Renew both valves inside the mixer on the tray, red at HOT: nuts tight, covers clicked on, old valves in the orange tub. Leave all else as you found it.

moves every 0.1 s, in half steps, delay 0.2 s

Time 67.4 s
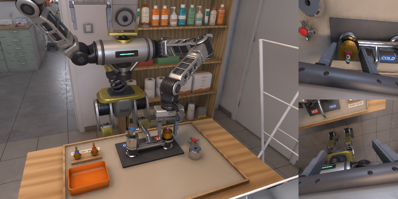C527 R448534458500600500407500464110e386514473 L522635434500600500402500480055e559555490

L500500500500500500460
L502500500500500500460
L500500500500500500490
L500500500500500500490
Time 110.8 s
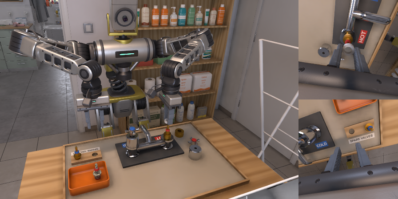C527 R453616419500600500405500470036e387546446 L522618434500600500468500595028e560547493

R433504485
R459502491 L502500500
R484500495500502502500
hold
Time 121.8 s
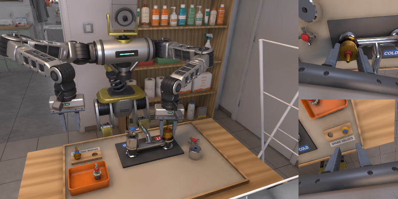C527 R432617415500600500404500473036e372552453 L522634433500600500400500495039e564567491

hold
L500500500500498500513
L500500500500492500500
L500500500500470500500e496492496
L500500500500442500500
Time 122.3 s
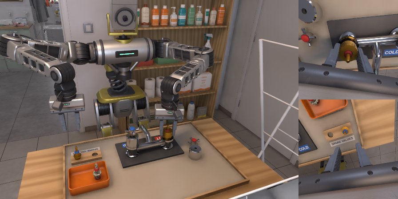C527 R432617415500600500404500473036e372551453 L522634433500600500400500495051e564567491

L500500500500418500500
L500500500500402500500
L500500500500394500500
L500500500500392500500
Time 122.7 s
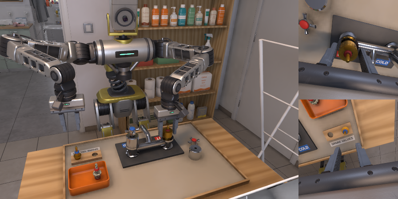C527 R432617415500600500404500473036e372552453 L522634433500600500410500457052e564566491

L500500500500392500500e496492496
L500500500500392500500
L500500500500392500500
L500500500500392500500
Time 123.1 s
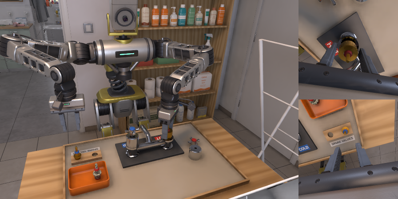C527 R432617415500600500404500473036e372551453 L522634433500600500469500405052e563565491

L500500500500392500500e496488498
L500500500500394500500
L500500500500394500500
L500500500500392500500
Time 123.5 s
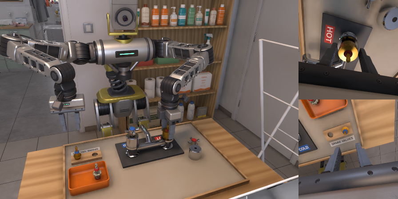C527 R432617415500600500404500473036e372552453 L522634433500600500548500413052e563563491

L500500500500392500500
L500500500500392500500
L500500500500392500500e496484500
L500500500500392500500
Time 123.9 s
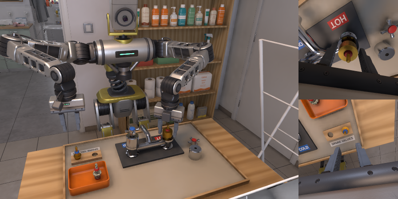C527 R432617415500600500404500473036e372552453 L522634433500600500597500475052e562562491

L498500500500392500500
L500500502500392500500
L500500500500392500500
L500500500500392500500
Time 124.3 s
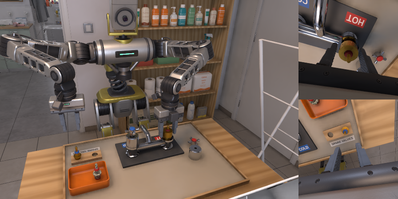C527 R432617415500600500404500473036e372552453 L522634433500600500584500554052e561559491

L500500500502392500500
L500500500502398500500
L500500500500412500500
L500500500500432500460
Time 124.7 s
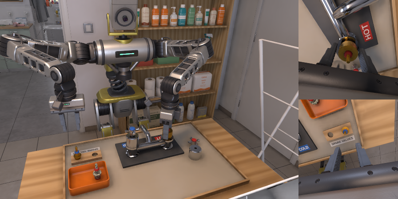C527 R432617415500600500404500473036e372552453 L522634434500600500519500598052e561557491

L500500500500464500460
L500500500500496500460
L500500500500530500490e498496500
L500500500500558500490
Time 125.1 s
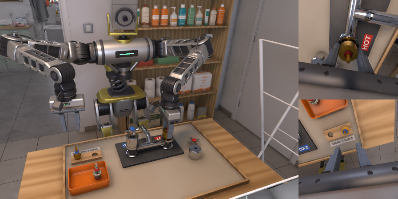C527 R432617415500600500404500473036e372552453 L522634433500600500470500595040e560556490

L500500500500582500490
L500500500500598500500
L500500500500606500500
L500500500500608500500
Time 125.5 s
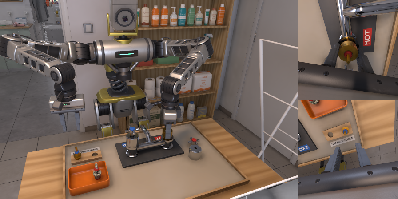C527 R432617415500600500404500473036e372552453 L522634433500600500508500600041e560556490

L500500500500608500500
L500500500500608500500
L500500500500608500500
L500500500500608500500
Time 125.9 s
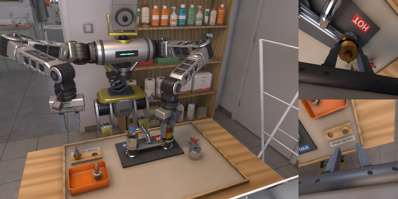C527 R432617415500600500404500473036e372552453 L522634434500600500578500563041e561559491

L500500500500608502500e502506500
L500500500500608502500
L500500500500608502500
L500500500500608502500
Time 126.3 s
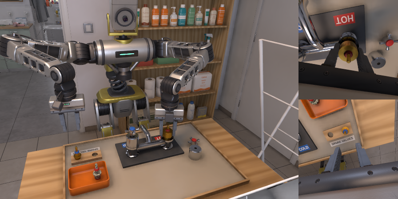C527 R432617415500600500404500473036e372552453 L522634434500600500599500487041e562562491

L500500500500608502500
L500500500500608502500
L500500500500608502500
L500500500500608500500e500500500
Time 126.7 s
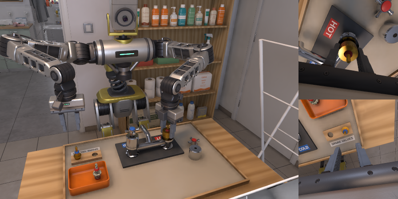C527 R432617415500600500404500473036e372552453 L522634434500600500558500419041e563564491

L500500500500608500500
L500500500500608500500
L500500500500610500500
L500500500502608500500
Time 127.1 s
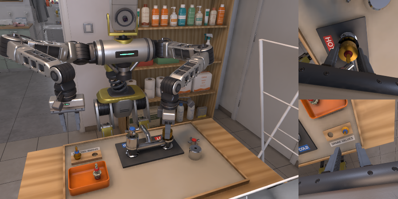C527 R432617415500600500404500473036e372552453 L522634433500600500481500402041e563565491

L500500500500606500500
L500500500500604500500
L500500500500590500500
L500500500500568500500
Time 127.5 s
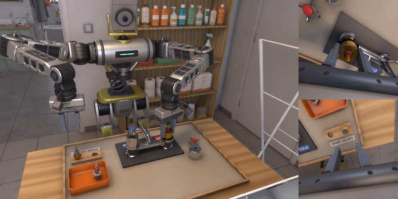C527 R432617415500600500404500473036e372552453 L522634433500600500421500439041e564566491

L500500500500538500500
hold
hold
L500500500500498500512
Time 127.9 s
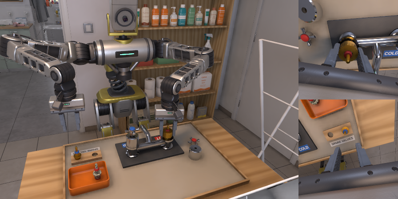C527 R432617415500600500404500473036e372552453 L522634433500600500400500494041e564568491

L500500500500492500500
L500500500500468500500e496490496
L500500500500442500500
L500498500500418500500
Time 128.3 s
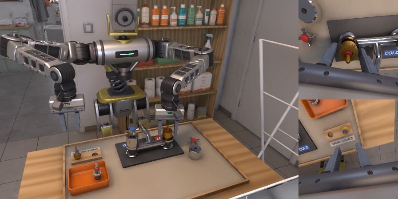C527 R432617415500600500404500473036e372552453 L522634433500600500400500493053e564568491

L500500500500402500500
L500500500500394500500
L500500500500392500500
L500500500500392500500
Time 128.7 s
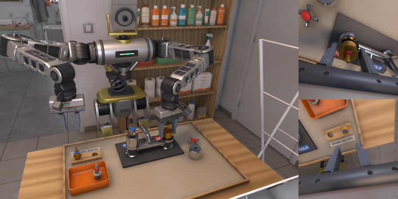C527 R432617415500600500404500473036e372552453 L522634433500600500415500448053e563566491

L500500500500394500500
L500500500500392500500e496486498
L500500500500392500500
L500498500500392500500
